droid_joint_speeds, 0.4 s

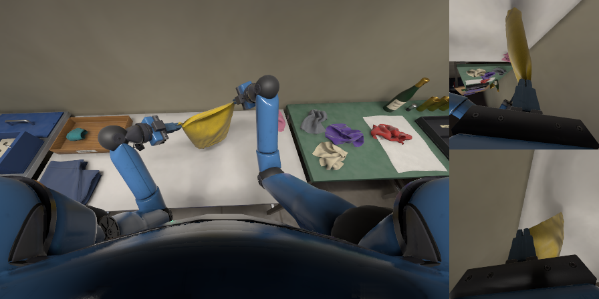R joints -11 29 113 14 -102 -103, 632 -56 380, 57 35 -74, -63 -39 -67, 2. L joints 22 6 139 53 -103 -61, 484 195 376, 61 -58 -53, 79 47 40, 2. Torso joints 752. Base. Head 0 60. Camera 97 0 861, 50 0 -87, 0 -100 0

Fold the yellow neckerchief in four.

[0.00, 0.00, 0.01, 0.00, 0.00, 0.00, 0.96, -0.01, 0.00, 0.00, -0.01, 0.00, 0.70, 1.00, 0.000, 0.000, 0.000, 0.000, 0.00, 0.00]
